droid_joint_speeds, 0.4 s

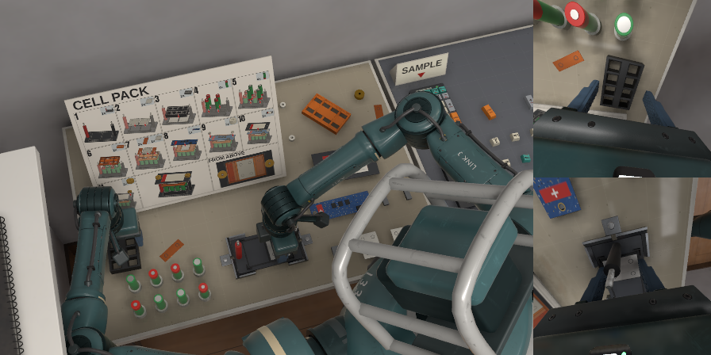R joints 80 2 -113 89 -100 66 -167, 366 55 819, 0 0 -100, -98 20 0, 55. L joints 62 52 -75 77 74 -79 9, 509 360 847, 0 1 -100, 26 96 1, 78. Torso joints 435. Base. Camera -48 318 2144, 39 -21 -90, -46 -89 2

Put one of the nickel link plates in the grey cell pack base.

[0.00, 0.00, 0.00, 0.00, 0.00, 0.00, 0.00, 0.36, 0.00, 0.00, 0.00, 0.00, 0.00, 0.00, 0.00, 0.29, 0.000, 0.000, 0.000, 0.000]
